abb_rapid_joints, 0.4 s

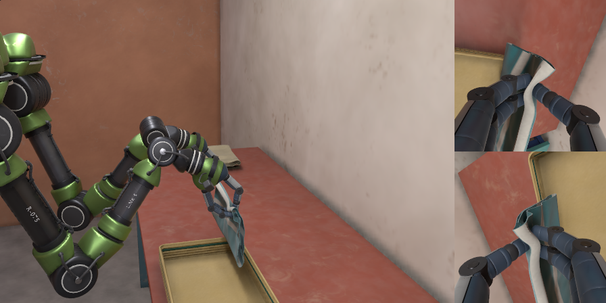R joints -19 15 127 -28 -76 -161, 607 -124 1062, 49 -7 -87, -86 15 -49, 0, tips 0 -7 142, 12 9 145, -12 8 145. L joints -17 14 128 -26 -76 -162, 605 138 1063, 49 8 -87, 85 16 50, 0, tips 0 9 145, 12 -6 147, -12 -5 148. Torso joints 588. Base. Camera 331 -1201 1539, 23 93 -28, 97 -24 0
T_ROB_R: MoveAbsJ [-19.4,15.0,126.7,-27.6,-76.2,-161.2], vmax, fine, tool0;
T_ROB_R: g_MoveTo 0.0;
T_ROB_R: Set_thumb [0.0,-6.9,142.2];
T_ROB_R: Set_index [11.5,9.4,145.3];
T_ROB_R: Set_middle [-11.5,8.0,144.5];
T_ROB_L: MoveAbsJ [-17.3,14.2,127.9,-26.2,-76.1,-162.2], vmax, fine, tool0;
T_ROB_L: g_MoveTo 0.0;
T_ROB_L: Set_thumb [0.0,9.4,145.3];
T_ROB_L: Set_index [11.5,-5.9,146.9];
T_ROB_L: Set_middle [-11.5,-4.6,147.5];
Set_torso [587.9];
Set_base [0.0,0.0,0.0];

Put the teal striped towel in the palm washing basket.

T_ROB_R: MoveAbsJ [-19.8,15.0,126.6,-28.1,-76.2,-161.0], vmax, fine, tool0;
T_ROB_R: Set_thumb [0.0,9.2,133.5];
T_ROB_R: Set_index [11.5,-5.6,138.1];
T_ROB_R: Set_middle [-11.5,-5.5,138.2];
T_ROB_L: MoveAbsJ [-16.9,13.9,128.1,-26.0,-75.9,-162.1], vmax, fine, tool0;
T_ROB_L: Set_thumb [0.0,-15.1,132.3];
T_ROB_L: Set_index [11.5,13.4,137.1];
T_ROB_L: Set_middle [-11.5,15.6,136.8];
Set_base [-0.4,-66.0,0.0];
